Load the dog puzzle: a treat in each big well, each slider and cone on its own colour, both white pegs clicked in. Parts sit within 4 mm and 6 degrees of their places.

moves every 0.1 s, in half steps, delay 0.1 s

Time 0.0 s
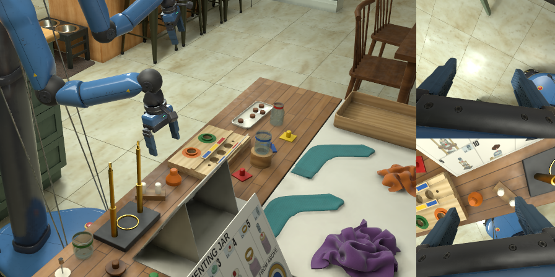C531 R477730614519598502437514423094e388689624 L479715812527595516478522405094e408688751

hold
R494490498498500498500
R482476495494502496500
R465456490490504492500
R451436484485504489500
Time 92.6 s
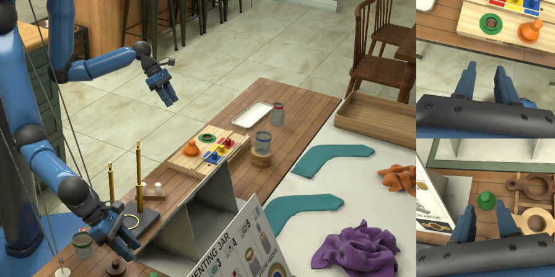C531 R464750512565574485477500403036e380711587 L478745714553580473455500411033e370719723

hold
hold
hold
R510510499
R522522496
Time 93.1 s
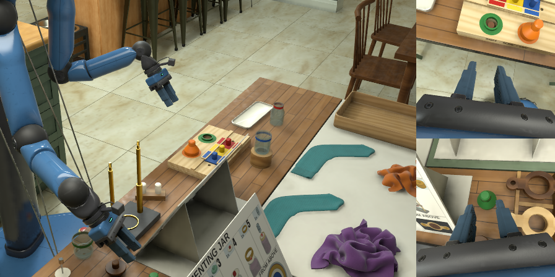C531 R464751512565574485477500403036e380711587 L478745715553580473455500411033e370719723

R536534495
R545546492
R547550492
R543546490
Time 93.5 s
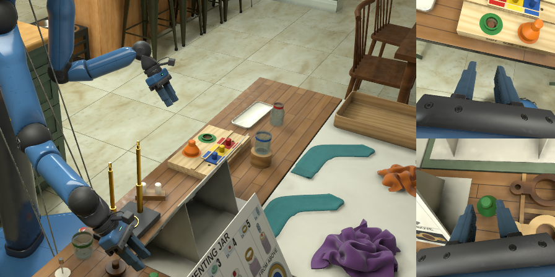C531 R471758511565574485477501403036e385708583 L478745715553580473455500411033e370719723

R530536493
R516526497
R506516499
R502506500498500500486
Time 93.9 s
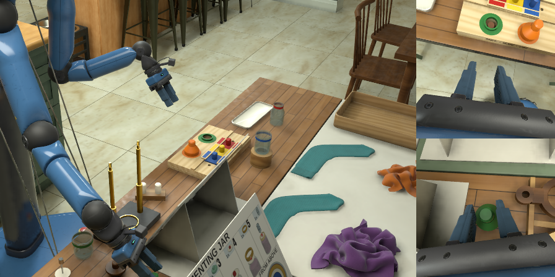C531 R478767510565574485477500403036e391703578 L478745714553580473455500411033e370719723

hold
R498502500500500500500
hold
R500500500
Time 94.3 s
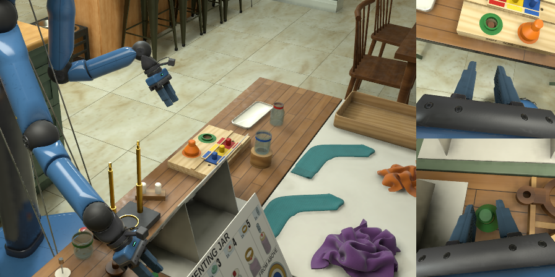C531 R478768510565574485477500403025e391703578 L478745715553580473455500411033e370719723

hold
hold
R500500500500500500496
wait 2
R500482500
R498460502
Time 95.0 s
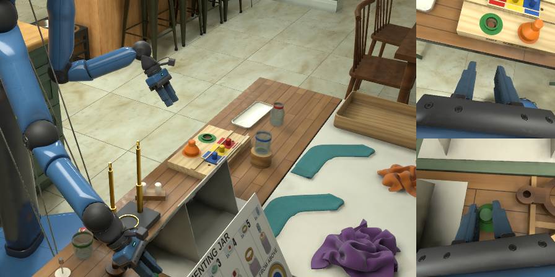C531 R478768510565574485477500403025e391703578 L478745715553580473455500411033e370719723

R490434505500498502500
R483416508503494506500
R473406508503492510500
R467402511501490512500
